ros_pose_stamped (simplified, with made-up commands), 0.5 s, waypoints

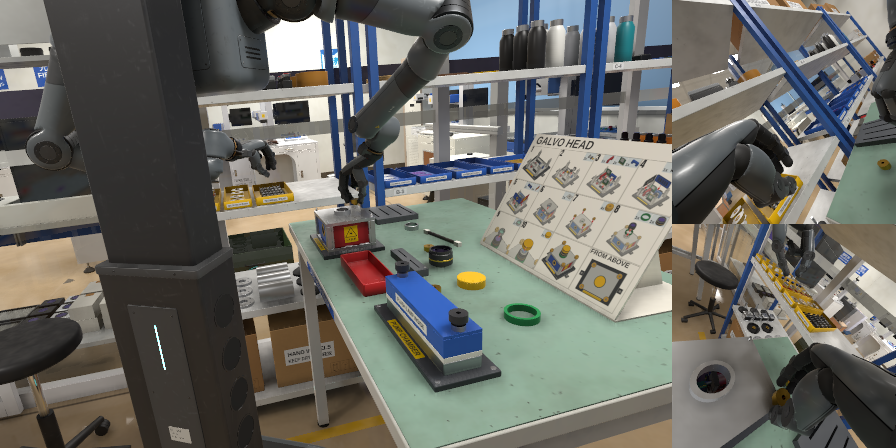R 458 -198 109, 0 0 -100, 43 91 0, 27, tips 17 25 124, 25 69 124, 6 68 124, -13 40 67. L 437 56 207, 56 -12 -82, -81 14 -57, 12, tips 16 -32 123, 25 -61 124, 6 -61 125, -13 -40 67. Base. Camera -687 -522 377, 91 31 -28, 30 -95 -8
right_pose: {position: {x: 0.4580, y: -0.1981, z: 0.1095}, orientation: {x: 0.218, y: 0.976, z: -0.002, w: 0.001}}
right_gripper: {position: 0.0267}
right_thumb: {thumb_x: 0.0172, thumb_y: 0.0251, thumb_z: 0.1237}
right_index: {index_x: 0.0255, index_y: 0.0685, index_z: 0.1243}
right_middle: {middle_x: 0.0056, middle_y: 0.0681, middle_z: 0.1244}
right_ring: {ring_x: -0.0131, ring_y: 0.0403, ring_z: 0.0668}
left_pose: {position: {x: 0.4365, y: 0.0563, z: 0.2071}, orientation: {x: -0.612, y: 0.731, z: -0.235, w: 0.186}}
left_gripper: {position: 0.0124}
left_thumb: {thumb_x: 0.0164, thumb_y: -0.0322, thumb_z: 0.1232}
left_index: {index_x: 0.0248, index_y: -0.0611, index_z: 0.1241}
left_middle: {middle_x: 0.0056, middle_y: -0.0610, middle_z: 0.1245}
left_ring: {ring_x: -0.0131, ring_y: -0.0398, ring_z: 0.0665}
base: {forward: 0.0000, left: 0.0000, turn_left: 0.000}

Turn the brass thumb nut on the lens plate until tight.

right_pose: {position: {x: 0.4579, y: -0.1974, z: 0.1095}, orientation: {x: 0.232, y: 0.973, z: -0.002, w: -0.001}}
right_gripper: {position: 0.0188}
right_thumb: {thumb_x: 0.0172, thumb_y: 0.0288, thumb_z: 0.1237}
right_index: {index_x: 0.0255, index_y: 0.0645, index_z: 0.1243}
right_middle: {middle_x: 0.0056, middle_y: 0.0640, middle_z: 0.1244}
right_ring: {ring_x: -0.0132, ring_y: 0.0402, ring_z: 0.0666}
left_pose: {position: {x: 0.4362, y: 0.0563, z: 0.2073}, orientation: {x: -0.612, y: 0.732, z: -0.235, w: 0.187}}
left_thumb: {thumb_x: 0.0164, thumb_y: -0.0323, thumb_z: 0.1232}
left_index: {index_x: 0.0246, index_y: -0.0612, index_z: 0.1241}
left_middle: {middle_x: 0.0056, middle_y: -0.0611, middle_z: 0.1245}
left_ring: {ring_x: -0.0132, ring_y: -0.0398, ring_z: 0.0666}
base: {forward: 0.0001, left: 0.0000, turn_left: 0.000}
